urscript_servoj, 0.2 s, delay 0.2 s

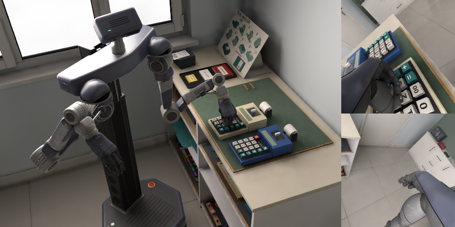R joints 103 69 -36 129 94 -109 15, 277 -364 319, 1 0 -100, 100 1 1, 96, tips 15 -12 123, 21 106 124, 4 106 125, -13 107 122, -28 104 102. L joints 18 9 31 107 34 -106 -70, 367 338 48, 0 0 -100, -83 56 0, 0, tips 16 -41 105, 19 -51 106, 6 -45 64, -10 -42 57, -21 -41 52. Torso joints 591. Base. Camera 1175 -1051 1406, -50 60 -62, 80 60 -7
servoj([1.8061, 1.1966, -0.6360, 2.2589, 1.6375, -1.8971, 0.2604]) # right
rq_move(0) # right
set_thumb([0.015, -0.012, 0.123]) # right
set_index([0.021, 0.106, 0.124]) # right
set_middle([0.004, 0.106, 0.125]) # right
set_ring([-0.013, 0.107, 0.122]) # right
set_little([-0.028, 0.104, 0.102]) # right
servoj([0.3066, 0.1605, 0.5421, 1.8623, 0.5880, -1.8533, -1.2286]) # left
rq_move(255) # left
set_thumb([0.016, -0.041, 0.105]) # left
set_index([0.019, -0.051, 0.106]) # left
set_middle([0.006, -0.045, 0.064]) # left
set_ring([-0.010, -0.042, 0.057]) # left
set_little([-0.021, -0.041, 0.052]) # left
set_torso([0.591])
set_base([0.000, 0.000, 0.0000])

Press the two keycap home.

servoj([1.8052, 1.1964, -0.6372, 2.2581, 1.6360, -1.8969, 0.2601]) # right
servoj([0.3619, 0.1538, 0.5749, 1.8816, 0.6013, -1.9121, -1.2904]) # left
set_thumb([0.020, -0.056, 0.097]) # left
set_index([0.022, -0.038, 0.098]) # left
set_middle([0.006, -0.045, 0.063]) # left
set_ring([-0.010, -0.043, 0.056]) # left
set_little([-0.022, -0.042, 0.051]) # left
set_base([0.000, 0.000, -0.0001])
